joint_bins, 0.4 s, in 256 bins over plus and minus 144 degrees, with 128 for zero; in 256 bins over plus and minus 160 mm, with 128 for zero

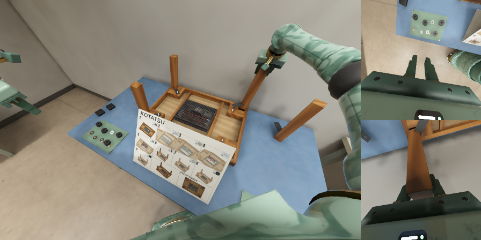R joints 98 54 -87 46 96 -83 -118, 632 -605 309, 34 -30 -89, 68 74 1, 44. L joints 102 59 -81 90 120 -113 24, 556 382 358, 21 5 -98, -67 -72 -18, 21. Torso joints 308. Base. Head -15 50. Camera 152 -20 640, 62 -17 -77, -26 -97 0

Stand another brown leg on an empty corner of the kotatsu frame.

127 127 128 127 127 130 127 77 128 128 128 128 128 128 128 48 128 128 128 128 128 128
